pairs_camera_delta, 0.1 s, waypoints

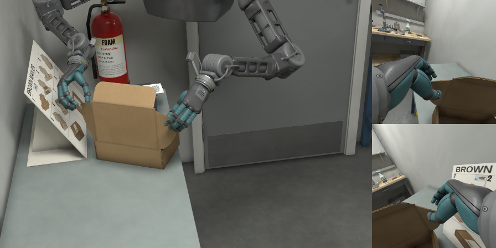R -329 -70 1884, 48 84 -25, -77 27 -58, 29, tips 15 26 123, 20 69 125, 4 71 125, -13 71 121. L -48 -13 1781, -69 66 28, -2 -41 91, 40, tips 15 -20 125, 21 -74 126, 4 -75 126, -13 -72 121. Base. Camera 1897, -5 -86 -51

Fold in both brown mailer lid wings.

R: position x=+14 y=+19 z=-2 rotation rx=+0.0 ry=+0.8 rz=+0.5 grip=-10 thumb thumb_x=+1 thumb_y=+9 thumb_z=-2 index index_x=+0 index_y=-6 index_z=-1 middle middle_x=+0 middle_y=-3 middle_z=-1 ring ring_x=+0 ring_y=+0 ring_z=+0 | L: position x=-8 y=+8 z=+2 rotation rx=-0.1 ry=+0.3 rz=-0.1 grip=-10 thumb thumb_x=+0 thumb_y=-6 thumb_z=-1 index index_x=+0 index_y=+5 index_z=-1 middle middle_x=+0 middle_y=+4 middle_z=-1 ring ring_x=+0 ring_y=+2 ring_z=+0 | base forward=+0 left=+0 turn_left=+0.0
